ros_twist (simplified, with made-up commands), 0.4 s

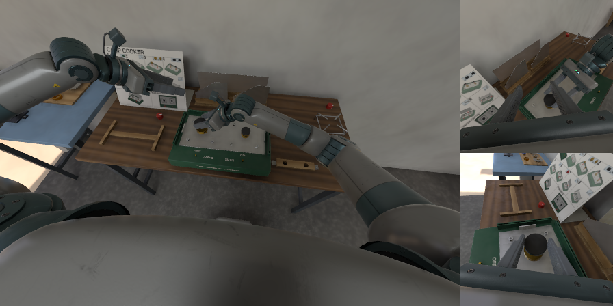R 577 207 146, 26 72 -65, 94 -33 0, 55. L 575 271 324, 59 -50 -64, -64 -77 0, 69. Base. Head 8 60. Camera 121 12 691, 49 7 -87, 14 -99 0

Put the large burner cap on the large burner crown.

right_twist: {linear: {x: -0.005, y: -0.002, z: -0.041}, angular: {x: -0.02, y: -0.02, z: 0.00}}
right_gripper: {position: 0.045}
left_twist: {linear: {x: 0.000, y: 0.000, z: 0.000}, angular: {x: 0.00, y: 0.00, z: 0.00}}
left_gripper: {position: 0.069}
cmd_vel: {linear: {x: 0.000, y: 0.000}, angular: {z: 0.000}}
head: {pan: 0.00, tilt: 0.00}
